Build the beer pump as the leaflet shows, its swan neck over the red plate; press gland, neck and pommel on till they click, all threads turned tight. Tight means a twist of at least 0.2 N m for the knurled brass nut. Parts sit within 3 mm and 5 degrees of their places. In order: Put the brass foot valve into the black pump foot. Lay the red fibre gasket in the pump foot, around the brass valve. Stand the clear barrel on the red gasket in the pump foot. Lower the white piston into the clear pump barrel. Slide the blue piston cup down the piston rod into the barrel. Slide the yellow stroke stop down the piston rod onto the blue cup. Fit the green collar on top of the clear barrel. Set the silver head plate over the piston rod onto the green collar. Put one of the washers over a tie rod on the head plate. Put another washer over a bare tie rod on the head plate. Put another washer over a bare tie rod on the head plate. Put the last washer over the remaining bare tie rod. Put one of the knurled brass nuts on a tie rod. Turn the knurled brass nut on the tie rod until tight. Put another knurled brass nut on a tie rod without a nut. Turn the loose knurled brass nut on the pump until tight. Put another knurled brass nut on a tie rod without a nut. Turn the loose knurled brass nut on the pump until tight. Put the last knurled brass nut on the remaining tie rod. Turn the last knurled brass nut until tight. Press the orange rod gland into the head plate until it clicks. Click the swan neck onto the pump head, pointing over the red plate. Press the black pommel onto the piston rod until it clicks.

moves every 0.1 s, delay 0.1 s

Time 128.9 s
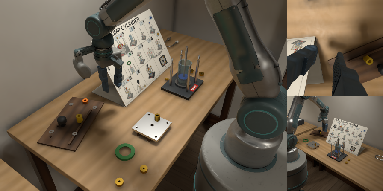C539 R461646437499600499416499446034e534531404

R454524477500506500497
R456525477501506500500
R458523478501506501500
R465519481501505501500
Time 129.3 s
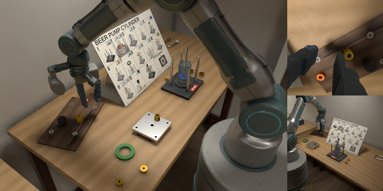C539 R442657427501600500412500453031e518541402

R475514487500504501500
R487507494
R496502498500501501500
hold
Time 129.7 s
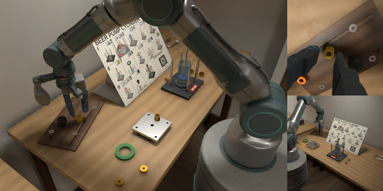C539 R435661424500600500410500457031e513546401

hold
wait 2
R502498501
R502498502
R502498502
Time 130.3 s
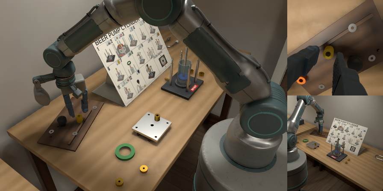C539 R435661424500600500410500457031e513546401

hold
hold
R502506500
R502514499
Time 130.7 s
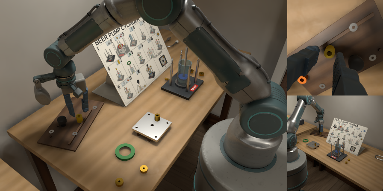C539 R435662424500600500410500457031e513547401

R502518499
R502515500
R502508500
hold
